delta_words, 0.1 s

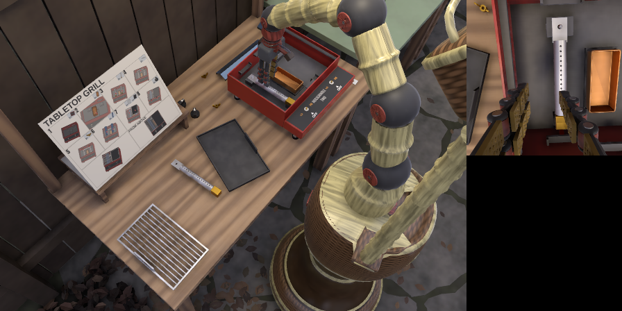R 127 1226 1044, 0 100 0, 65 0 76, 39. Base. Camera 2218, 0 87 50, 100 0 0

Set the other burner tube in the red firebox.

R left 34 near 47 tipaway 0 open 11 B500500500
